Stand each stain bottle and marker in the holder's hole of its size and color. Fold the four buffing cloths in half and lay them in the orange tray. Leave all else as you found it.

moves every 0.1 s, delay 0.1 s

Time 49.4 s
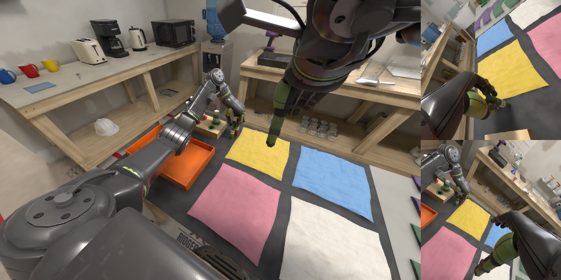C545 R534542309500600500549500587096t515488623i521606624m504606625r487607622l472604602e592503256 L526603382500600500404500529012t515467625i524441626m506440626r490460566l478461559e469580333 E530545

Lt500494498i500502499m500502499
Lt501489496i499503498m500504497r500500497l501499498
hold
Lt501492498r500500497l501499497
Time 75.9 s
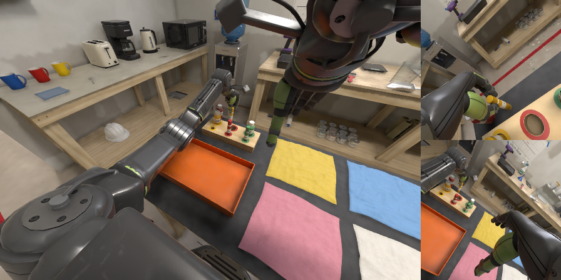C545 R534542309500600500549500587096t515488623i521606624m504606625r487607622l472604602e591503256 L528603413500600500444500417011t515468625i524442625m507442626r490460565l478461559e472576334 E530545

Lr500500497
Lr500500497l500500498
Lt500490497l500500498
Li499504498r500500497l500499498
Lm500507497r500499497l501499498
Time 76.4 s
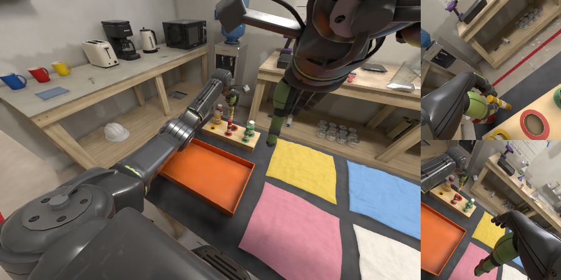C545 R534542309500600500549500587096t515488623i521606624m504606625r487607622l472604602e592503256 L528602413500600500444500417010t516467625i524441625m506441626r490460561l479461555e472576334 E530545

L500497499l501499498
L500493498t500489497r500499498l500499498
L500487497i500504499
L499480496r499499498l500499498
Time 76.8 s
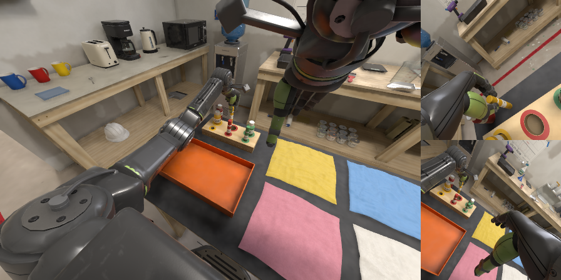C545 R534542309500600500549500587096t515488623i521606624m504606625r487607622l472604602e591503256 L528601412500600500444500417010t515467625i523442625m506441626r491459558l479459553e472576334 E530545

L498474495500501500500
L496469492500503500500
L493472487500507500500t500488497i499505499m499508497r500498499l500500499
L489481481500512501500
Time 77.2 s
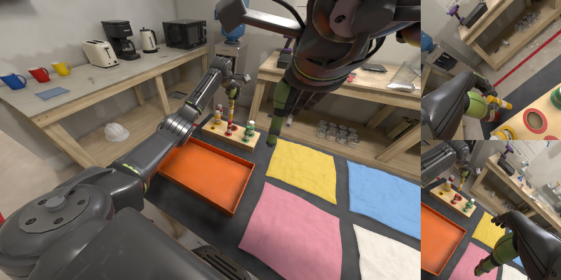C545 R534542309500600500549500587096t515488623i521606624m504606625r487607622l472604602e591503256 L527590410500600500441500419010t515467625i524442625m506441626r490459556l479458551e471572335 E530545

L485491478500516501500
L485496477500518500500m500508497
L486499477499518500500
L486499477499518500500
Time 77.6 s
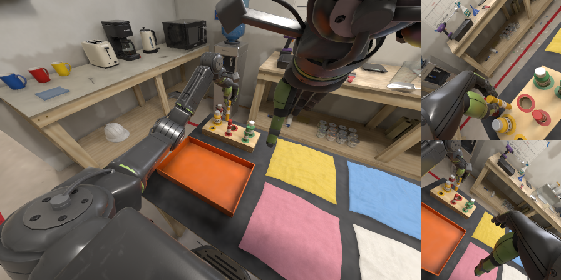C545 R534542309500600500549500587096t515488623i521606624m504606625r487607622l472604602e592503256 L521587402500600501424500435010t515467625i524442625m506442626r490457556l478458550e465576335 E530545

L486499478500518500500
L485499479500518500500
L482500483499518500500
L477501489499518500500
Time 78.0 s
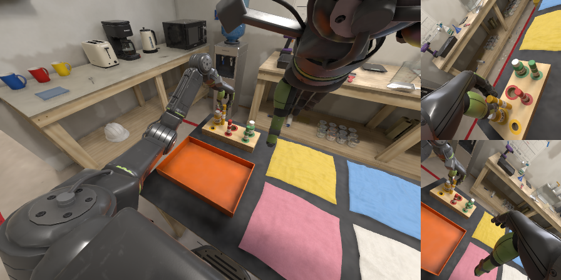C545 R534542309500600500549500587096t515488623i521606624m504606625r487607622l472604602e592503256 L514587393500600501409500458010t515467625i524442625m506442627r490457556l478458550e457580335 E530545

L475503494499516500500
L477503499500513500500
L483504502500509500500
L489504502
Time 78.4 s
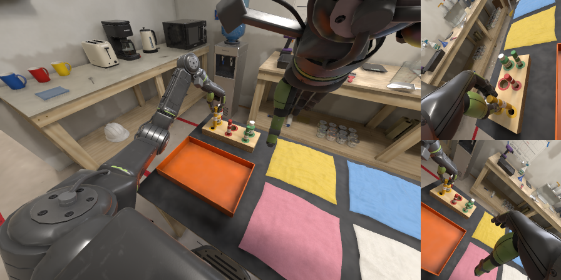C545 R534542309500600500549500587096t515488623i521606624m504606625r487607622l472604602e592503256 L504589391500600501402500479010t515467625i524442625m506442627r490457556l478458550e451581334 E530545

L495503501500501501500
hold
hold
L500498498t501487496
hold
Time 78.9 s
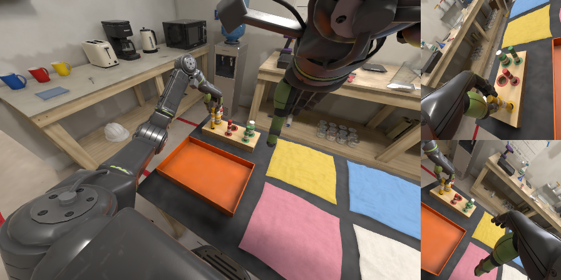C545 R535542309500600500549500587096t515488623i521606624m504606625r487607622l472604602e592503256 L502590392500600501402500481010t515467625i524442625m506442627r490457556l478458550e450580334 E530545

hold
L500499498500500499500
L500500498
L500501498500500499500
L500502498500500499500
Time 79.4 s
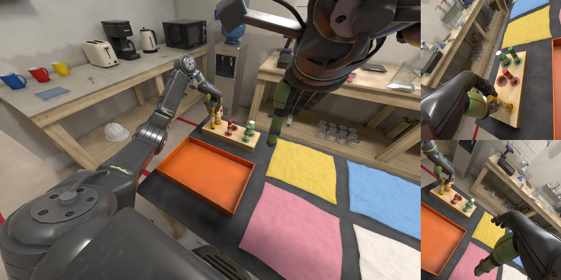C545 R535542309500600500549500587096t515488623i521606624m504606625r487607622l472604602e592503256 L502590392500600500402501481010t515467625i524442625m506442627r490457556l478458550e449581334 E530545

L500504499500500499500
L500506499
L501507499
L501506498
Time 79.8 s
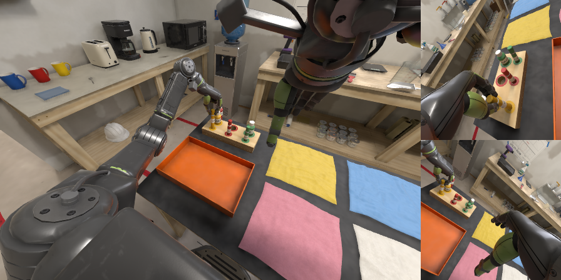C545 R535542309500600500549500587096t515488623i521606624m504606625r487607622l472604602e592503256 L502593392502600500402502481010t515467625i524442625m506442627r490457556l478458550e449583334 E530545

L500506498
L500506499
L500506499
L501506498
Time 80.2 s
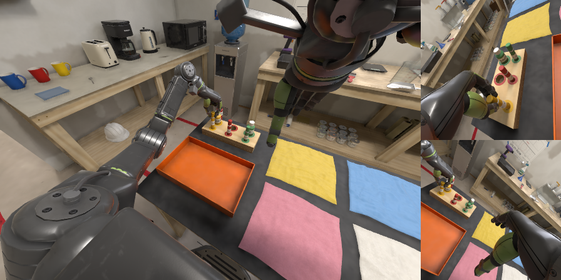C545 R535542309500600500549500587096t515488623i521606624m504606625r487607622l472604602e592503256 L502596392502600500402502481010t515467625i524442625m506442627r490457556l478458550e448584333 E530545

L501505498
L500503499
L500501499
hold
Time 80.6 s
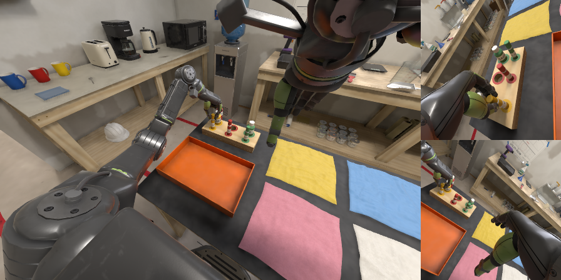C545 R535542309500600500549500587096t515488623i521606624m504606625r487607622l472604602e592503256 L502599392502600500402502481010t515467625i524442625m506442627r490457556l478458550e448586332 E530545

hold
hold
Lt501494498i499502499m500504498
Lt501500500i500501500m500501500
Lt500502500i500498500m500498500
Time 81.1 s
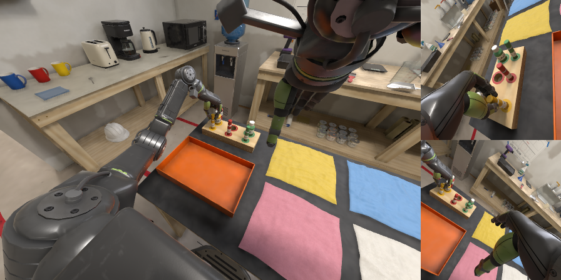C545 R535542309500600500549500587096t515488623i521606624m504606625r487607622l472604602e592503256 L502599392502600500402502481011t515467625i524442625m506441627r490457556l478458550e448586332 E530545

Lt500504500i500496500m500495500
Lt499509499i500489500m500488499r500501502l500501501
Lt499511499i500487500m500486499r500504503l500501503
Lt500507500m500491499r500501505l501502506
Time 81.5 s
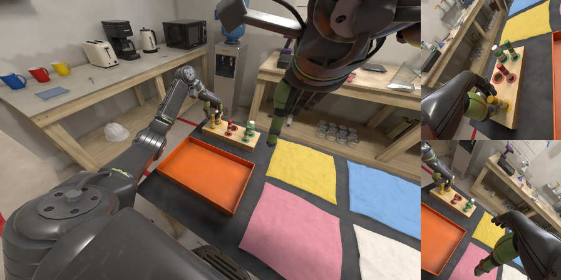C545 R535542309500600500549500587096t515488623i521606624m504606625r487607622l472604602e592503256 L502599392502600500402502481025t515474625i524435626m506433626r490458557l478459551e448586332 E530545

Lt500503500i500496500r500501504l500500504
Lr500498505l500501503
Lm500501500r500501505l500500502
hold
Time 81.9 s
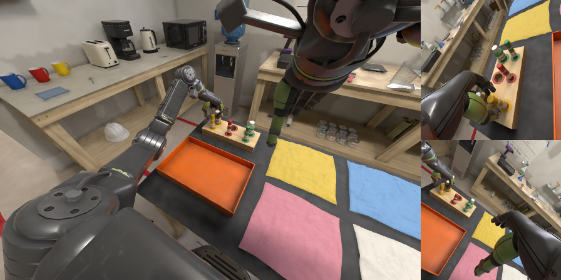C545 R535542309500600500549500587096t515488623i521606624m504606625r487607622l472604602e592503256 L502599392502600500402502481036t515479625i524428626m506427625r490459562l478460556e448586332 E530545

Ll501500502
Lr500500501
Ll500500502
hold
L500497498t500504500i500496500m500496500
L500494498
L500488499t500503500
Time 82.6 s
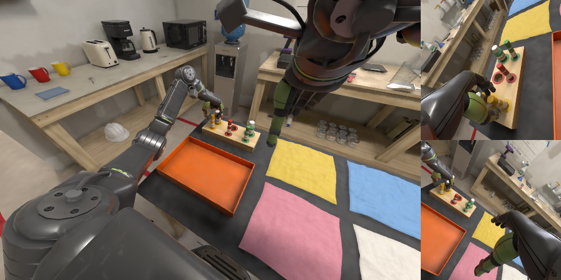C545 R535542309500600500549500587096t515488623i521606624m504606625r487607622l472604602e592503256 L502599392502600500402502481037t515479625i524428626m506427626r490460566l478460559e448586332 E530545

L501481499
L501475500500499500500
L502470503501497500500
L503473509501493499500
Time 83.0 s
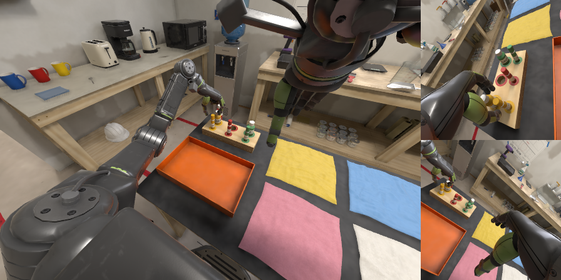C545 R535542309500600500549500587096t515488623i521606624m504606625r487607622l472604602e592503256 L502592392502600500402502481043t515482624i524424626m507424626r490460566l478460559e449582334 E530545

L506483516501487499500
L507494522501483499500
L508499524501482498500
L508500525501482498500
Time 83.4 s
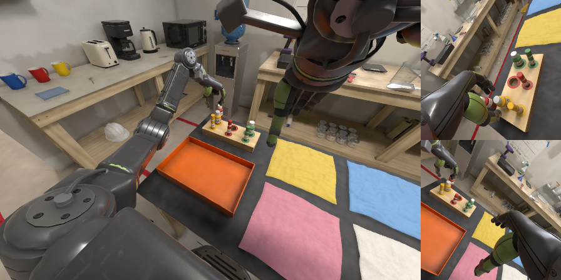C545 R535542309500600500549500587096t515488623i521606624m504606625r487607622l472604602e592503256 L504585399503600502407503464043t515482624i524424626m507424626r490460566l478460559e452576336 E530545

L508501524502482498500
L507500523502482499500
L507500524502482499500
L508503524502483498500
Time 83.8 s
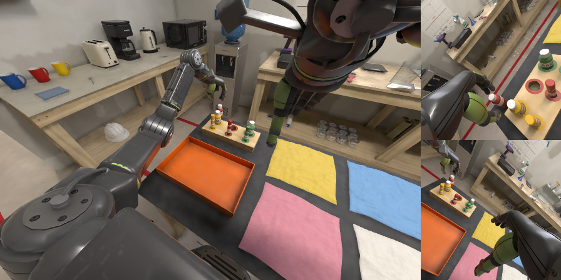C545 R535542309500600500549500587096t515488623i521606624m504606625r487607622l472604602e592503256 L507585410504600504420506441043t515482624i524424626m506424626r490460566l478460559e456574337 E530545

L509509523502484499500
L507515519501487499500
L505518511
L503518505501498500500
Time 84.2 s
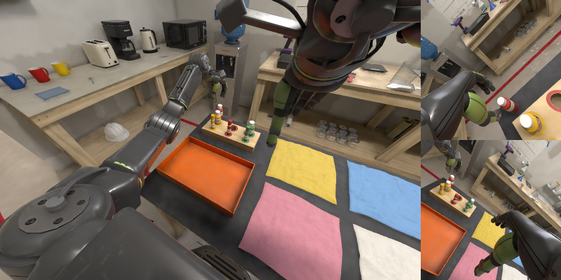C545 R534542309500600500549500587096t515488623i521606624m504606625r487607622l472604602e592503256 L510589421505600506436508424043t515482624i524424626m506424626r490460566l478460559e462571337 E530545

L502513502
L501507500
L501502499
hold
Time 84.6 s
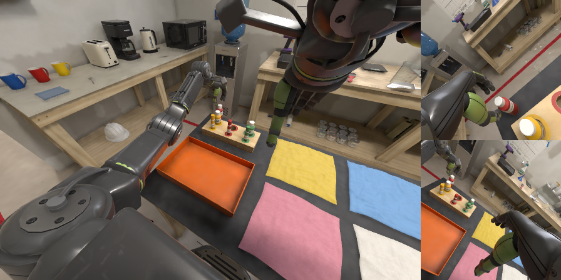C545 R534542309500600500549500587096t515488623i521606624m504606625r487607622l472604602e592503256 L511596423505600507437508423043t515482624i524424626m506424626r490460566l478460559e463572337 E530545

hold
L500500498t500504500i500496500m500496500
L501502498t500506500i500494500m500494500
L501505498
